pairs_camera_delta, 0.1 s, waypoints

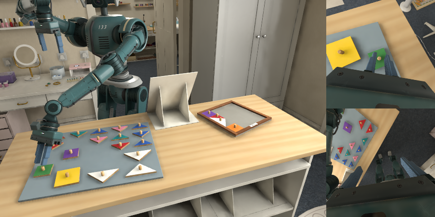R -510 -274 1057, 4 89 45, -86 -20 47, 110. L -467 202 876, -18 98 -12, -93 -13 34, 23. Base. Camera 613, -4 -89 -45

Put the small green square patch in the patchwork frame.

R: position x=+0 y=+1 z=+0 | L: position x=+0 y=+13 z=+7 rotation rx=+0.1 ry=+0.0 rz=+0.0 | base forward=+0 left=+0 turn_left=+0.0
